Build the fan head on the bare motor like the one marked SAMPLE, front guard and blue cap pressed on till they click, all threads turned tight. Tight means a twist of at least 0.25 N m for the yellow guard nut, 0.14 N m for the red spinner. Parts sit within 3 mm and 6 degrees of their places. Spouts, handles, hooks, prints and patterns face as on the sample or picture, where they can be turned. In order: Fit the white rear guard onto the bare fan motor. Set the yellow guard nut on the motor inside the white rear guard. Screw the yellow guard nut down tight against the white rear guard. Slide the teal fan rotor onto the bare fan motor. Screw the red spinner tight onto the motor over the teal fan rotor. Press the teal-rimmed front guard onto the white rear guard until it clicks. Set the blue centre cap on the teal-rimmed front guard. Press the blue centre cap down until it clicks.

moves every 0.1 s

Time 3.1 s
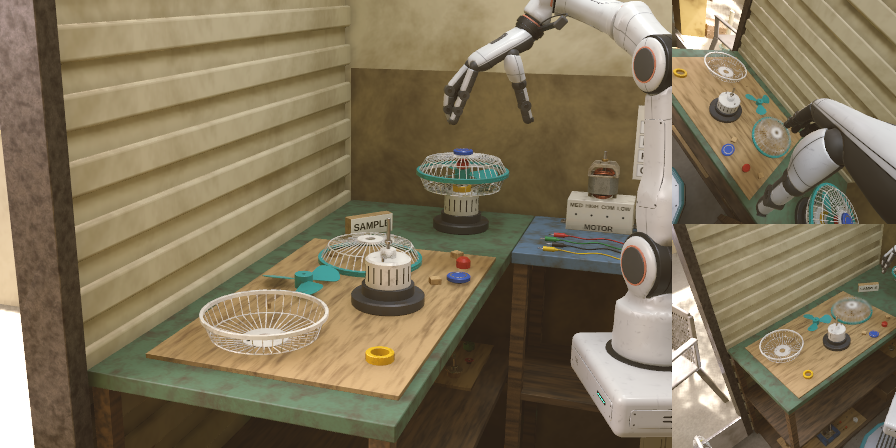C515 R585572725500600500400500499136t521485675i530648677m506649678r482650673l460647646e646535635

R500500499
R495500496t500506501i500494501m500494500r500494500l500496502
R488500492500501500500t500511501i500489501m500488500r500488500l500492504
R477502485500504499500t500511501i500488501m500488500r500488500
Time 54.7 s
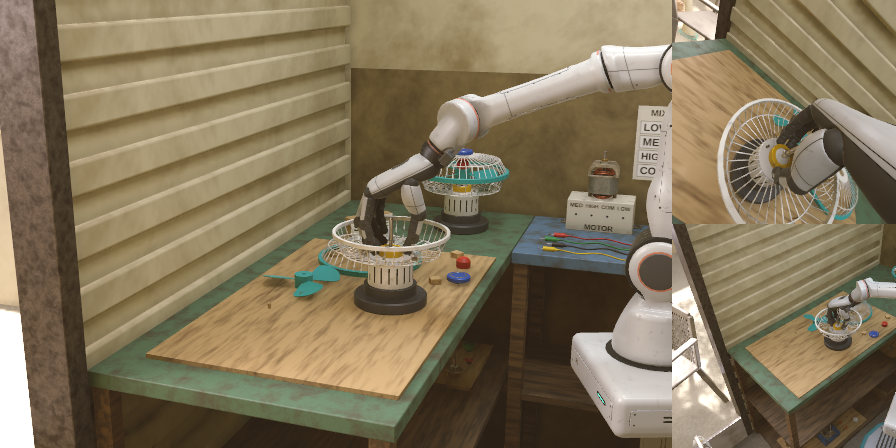C515 R527628668499600501404498527041t516534676i531595678m506598678r482591673l461593655e653535625

R500500502500507500500t511527494m500490497
R500500502500505500500
R501500502501505500500t511527493
R501500503501505500500
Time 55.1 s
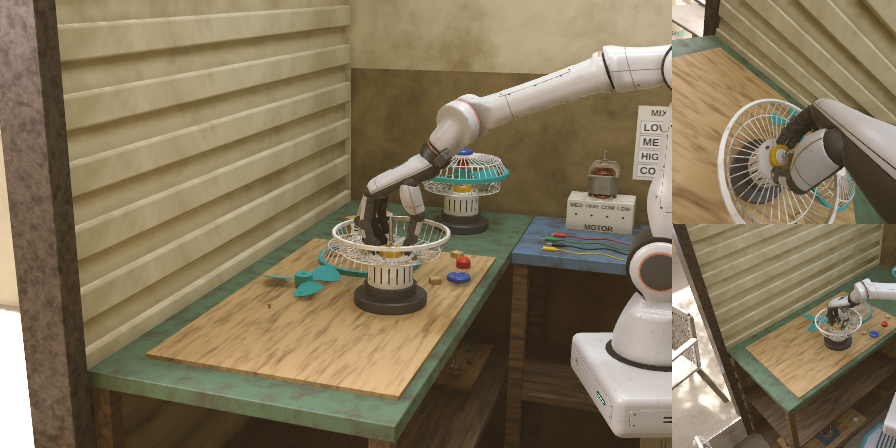C515 R527628668499600501406498533040t518535676i531595678m506598678r482591673l461593655e653535625

R501500503500505500500
R501500503500505500500
R501500500500499500500
Rt511527493m499489496
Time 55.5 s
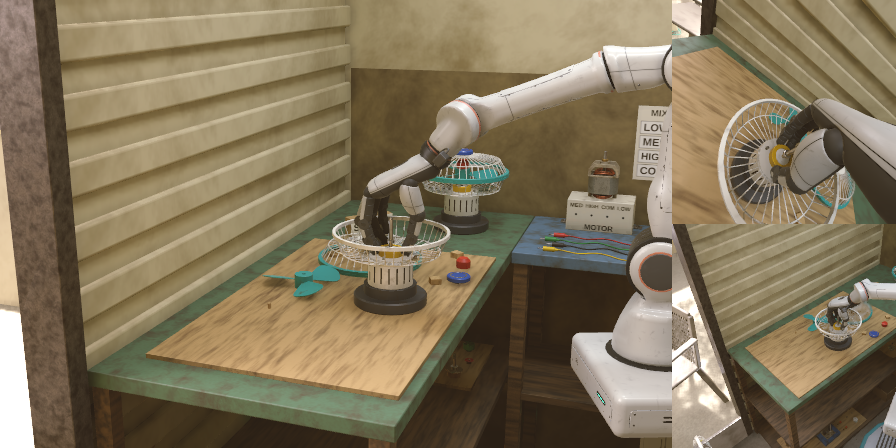C515 R527628668499600501406498533040t519535676i531595678m506598678r482591673l461593655e653535625

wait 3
R501499501t505514497i499493498m500495498
Rt499500500i501500500m501500500
R501498501t499499500i500501500m500501500r500501500l500501500
Rt500498500i500501500m500501500r500502500l500502500
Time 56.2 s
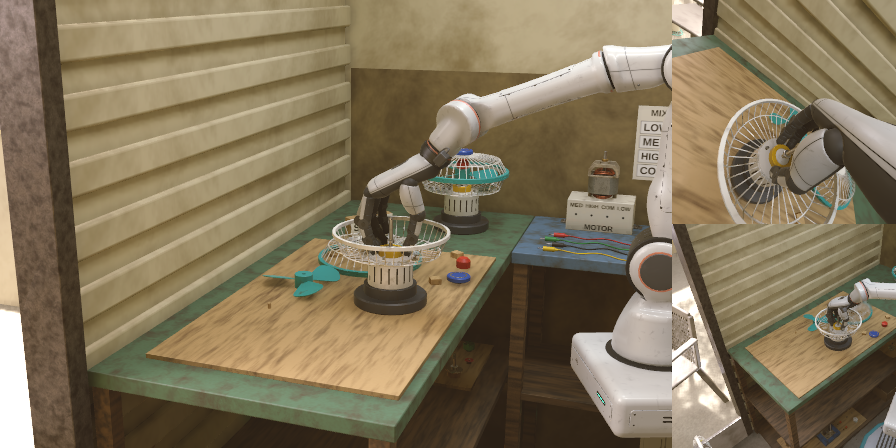C515 R527628668499600501406499533043t519533676i531596678m505599679r482591673l461593655e653535625

R500498501t500498500i499502500m500502500r500503500l500503500
R500496500t500498500i500502500m500503500r500504500l500504500
R501491500t501494500i499509500m500506500r500511500l500511500
R501485500t501495500i499507500m500504500r500512500l500512500
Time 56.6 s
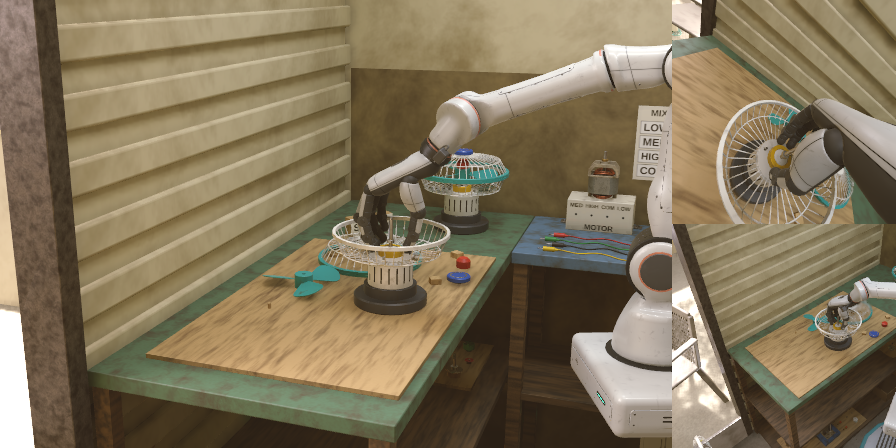C515 R527626668499600501406499534049t520530676i531600678m505603679r482597673l461599655e654535624

R500476500t501497500m500502499r500509500
R499469501t501500500
R495467504500501500500t501501500
R487468508500504500500
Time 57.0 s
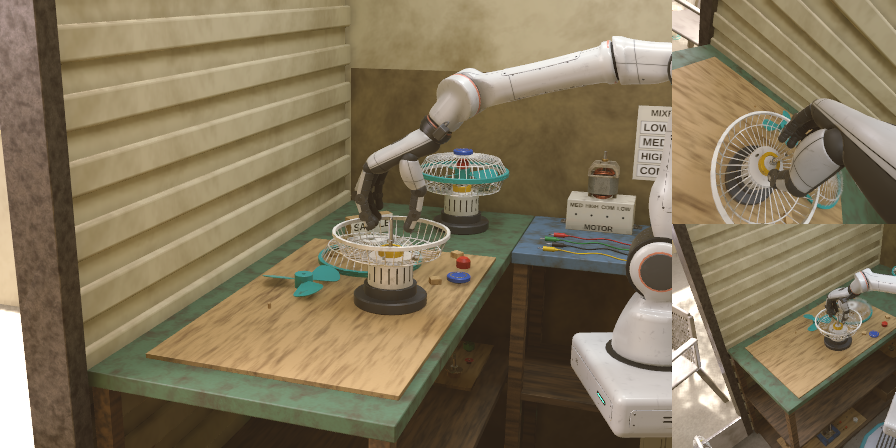C515 R526614669498600501406498535056t521528676i530605678m505604678r482605673l461608655e655535624

R475472515500510499500
R464476521500516499500
R456482526500520500500
R452489528500523500500
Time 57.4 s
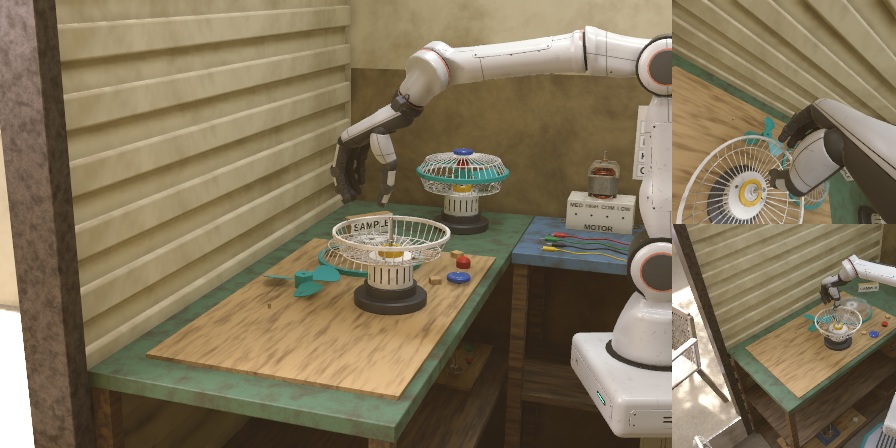C515 R511603678500600501416499554055t521528676i530605678m505605678r482605673l461608655e640535629

R452501528501523500500
R452511529501524501500
R458525525501523501500
R464537522501523501500
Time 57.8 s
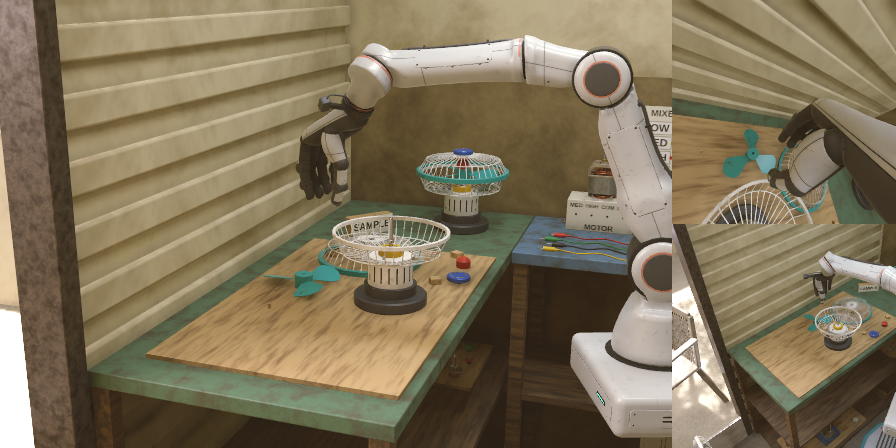C515 R494606688500600500437500577055t521528676i530605678m505605678r482606673l461608655e615542636

R472547516501523501500
R480551511501522500500
R488551507501519500500
R494546504501513501500
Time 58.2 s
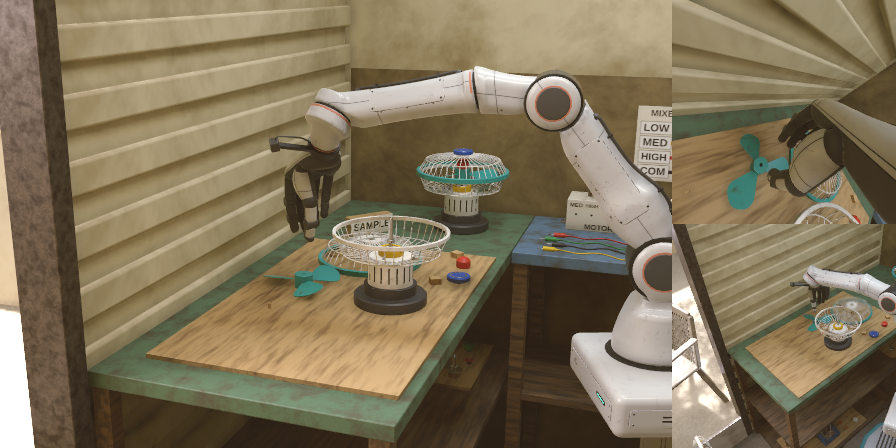C515 R482626694501600500466500594055t521528676i530605678m505605678r482606673l461608655e597553640

R498533501501506501500
R500523500501502500500
R501511500
R501504500
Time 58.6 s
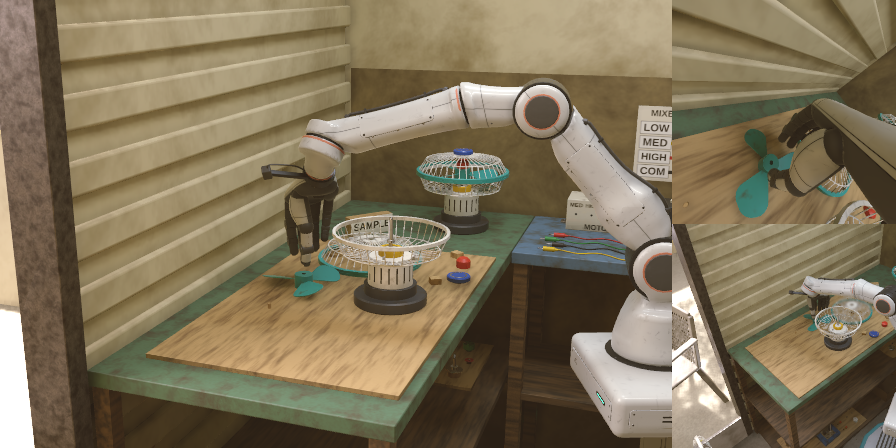C515 R481640695501600501475500597055t521528676i530605678m505605678r482606673l461608655e594555640

hold
hold
R501506498
R501514497
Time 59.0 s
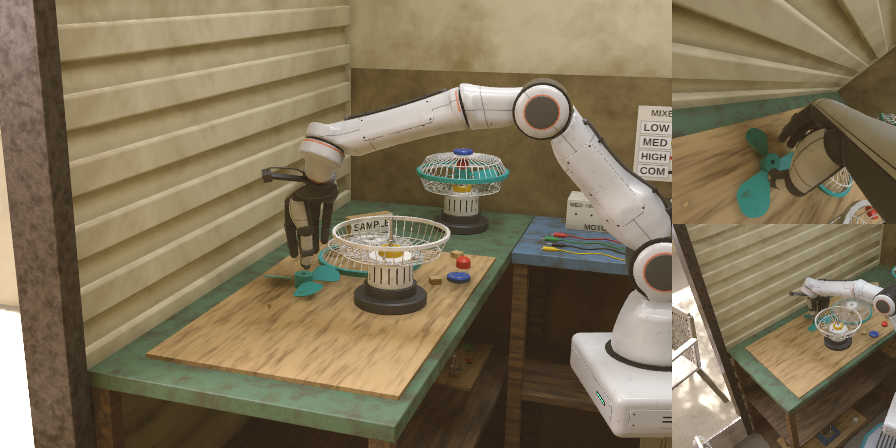C515 R481642695500600501474499597055t521528676i530605678m505605678r482606673l461608655e593555640

R501517498
R501515499
R501512500
R501510500
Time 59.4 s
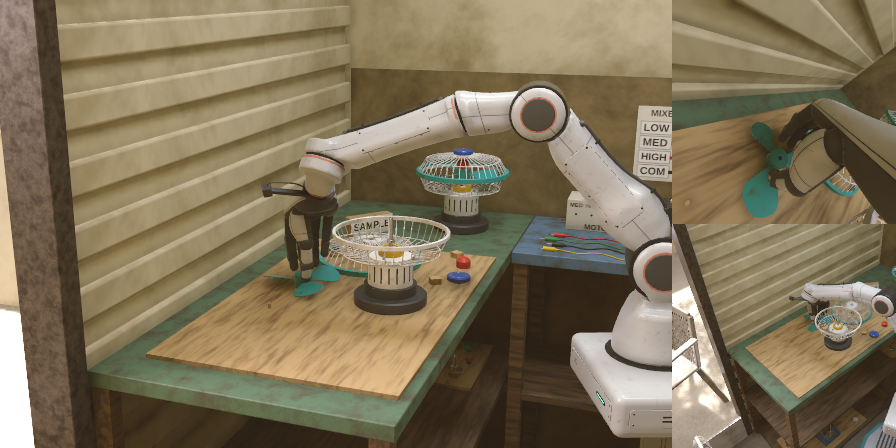C515 R481649694501600501474500597055t521528676i530605678m505605678r482606673l461608655e592557640

R501506500
hold
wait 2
Rt500504500i500494499m500495500r500495500l500495500
hold
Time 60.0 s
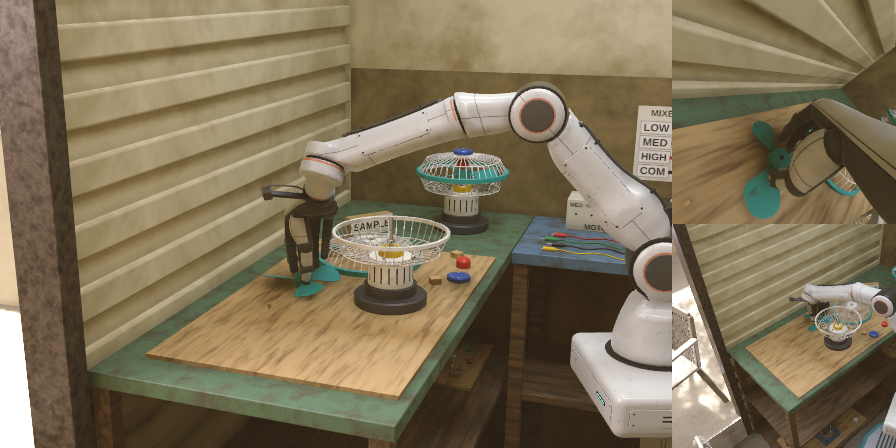C515 R481650694500600501474500597054t521528676i530604678m505604678r482605673l461607655e592557640

Rt500504500i500494500r500495500
Rt500504500i500496500m500495500r500495500l500495500
Ri500496500r500495500l500495500
Rt500504500i500495500m500495500r500495500l500495500
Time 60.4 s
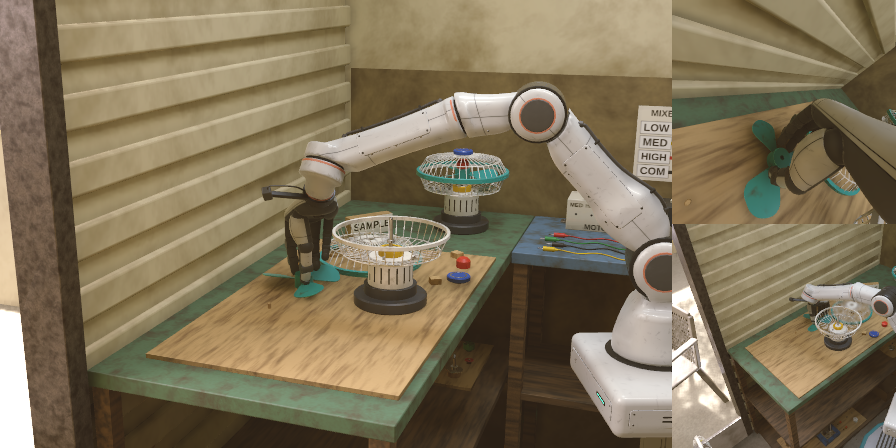C515 R481650694501600501474500597043t522533676i530597678m505597678r482597673l461600655e592557640

Rt500504500i500496500m500495500r500495500l500495500
Rt500504500i500496500r500495500l500495500
Rt500504500i500495500m500495500r500495500l500495500
Rt499505500m500495500r500495500l500494500
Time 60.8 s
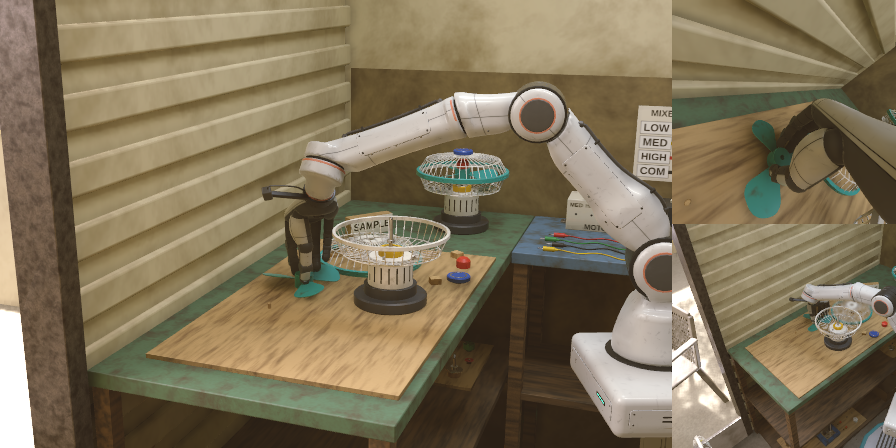C515 R481650694501600501474500597034t522536677i530592678m505592678r482591673l461594655e592557640

Rt499505500i500496500m500495500r500495500l500494500
Rt499500500i500495500m500501500r500495500l500494500
Ri500498500r500495500l500494500
Rt500509498i500497499m501497499r500497500l501498500
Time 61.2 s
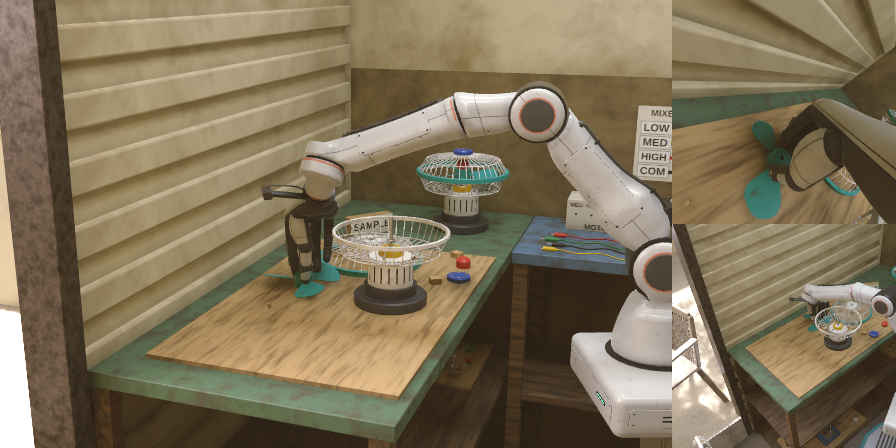C515 R481650694500600501474500597032t521536677i530588678m505591678r482585673l460587655e592557640

Rt501517497i500495498m501494499
Rt502522495i500492497m500493498
R501496500t501518496m500494498
R501489500t501518495i499491497m500493497
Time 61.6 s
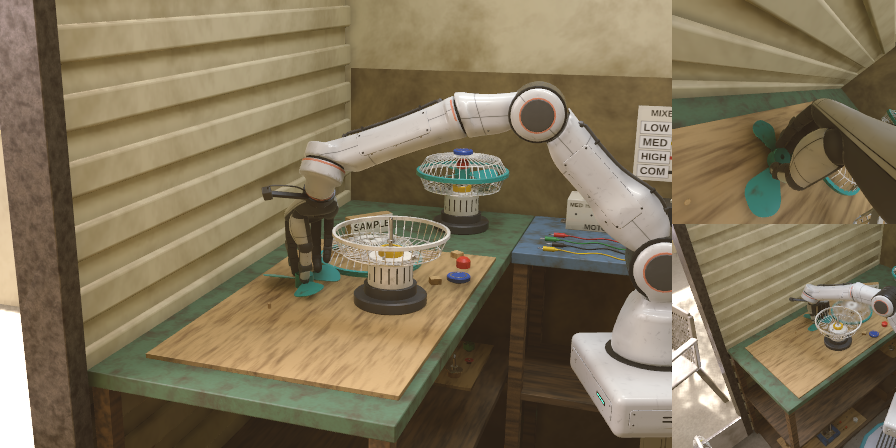C515 R481650694501600500474500597028t522540677i530588678m505591679r482584673l461587655e592557640

R500480501
R498473502
R496466503500498500500t501518495m501492497
R494456504500496500500
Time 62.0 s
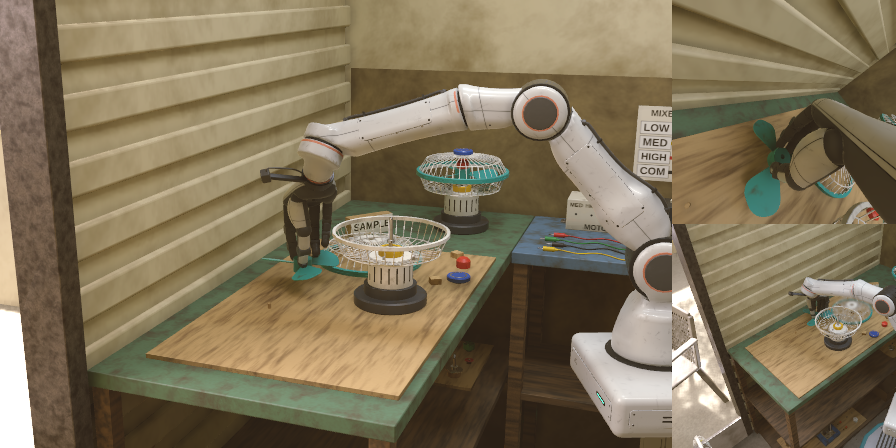C515 R480639695500600501473499596028t522540677i530588678m505591678r482584673l461587655e593556640

R495447503500495500500
R499445501500493500500
R506445496500492500500
R515444492500492500500
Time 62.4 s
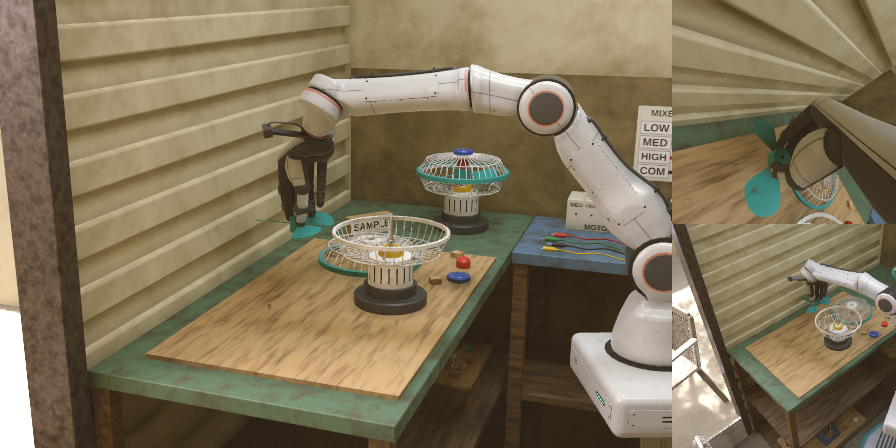C515 R479619696501600501465499594028t522540677i530588678m506591678r482584673l461587655e597553640

R525452486500492500500
R534463480500492500500
R542473475500492500500
R547483473499493500500
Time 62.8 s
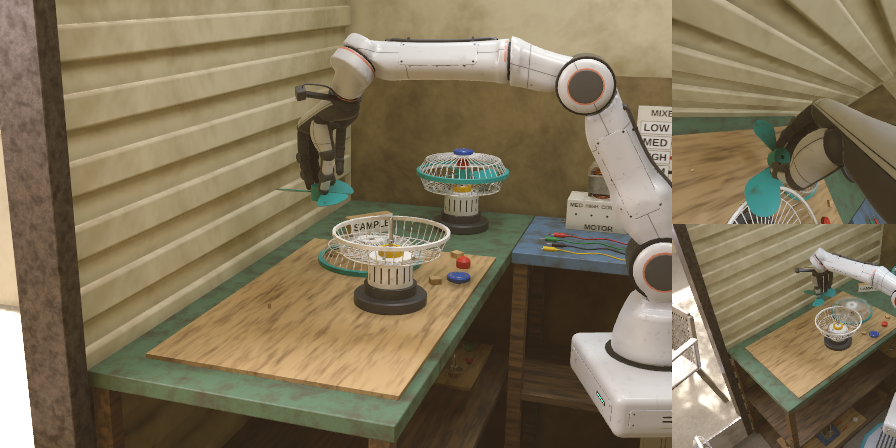C515 R493599688500600502453498588028t522540677i530588678m506591678r482584673l461587655e614543635

R550493472499493500500
R549499472500492499500
R548504472499493499500
R545506475499495499500
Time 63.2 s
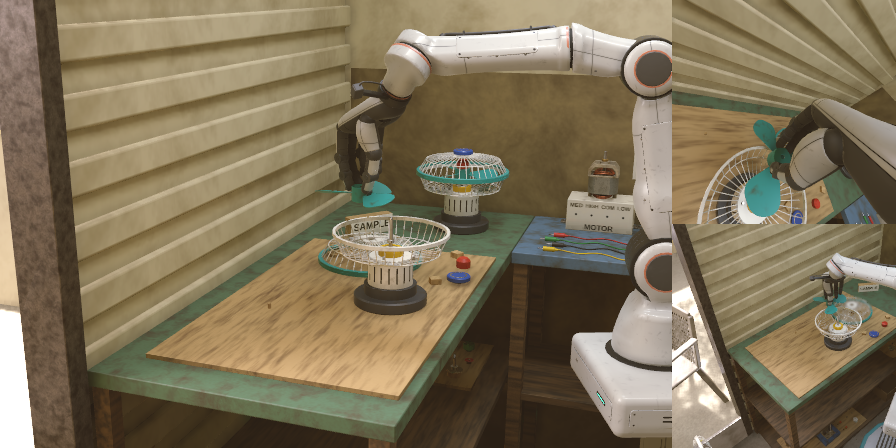C515 R514598675499600502443498582028t522540677i530588678m506591678r482584673l461587655e639536628

R536507481499497499500
R526505486
R514503492
hold
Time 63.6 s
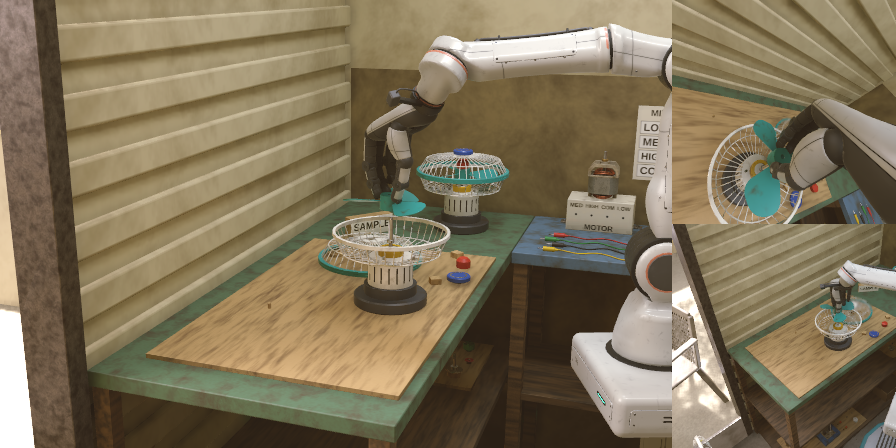C515 R525600669499600501441498581028t522540677i530588678m506591678r482584673l461587655e652535626

R501501499
hold
R500499500500500499500
hold
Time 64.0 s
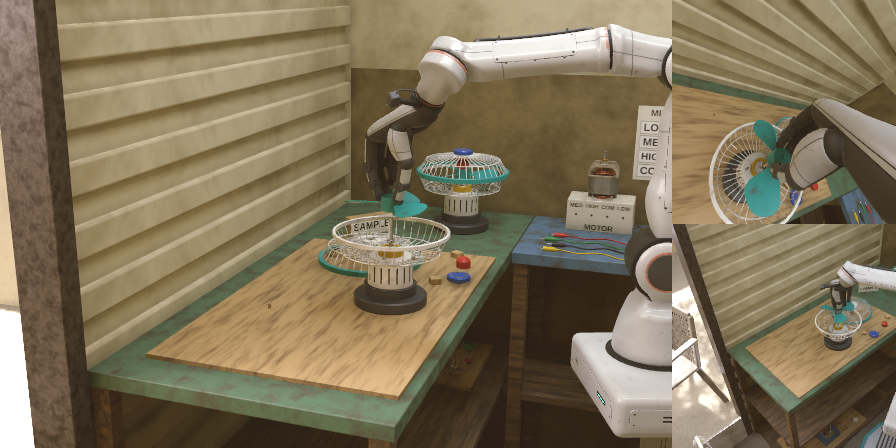C515 R526601669500600501441499581028t522540677i530588678m506591678r482584673l461587655e652535626

hold
R500504500500500499500
R500509499500499498500
R500512498500499498500
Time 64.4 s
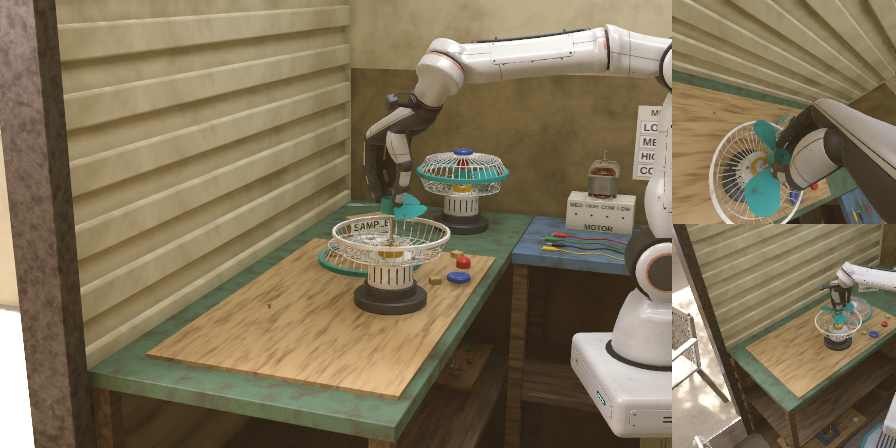C515 R526602668501600501441500581028t522540677i530588678m506591678r482584673l461587655e651535626

R500510499
R501505500
R501503501
hold
hold
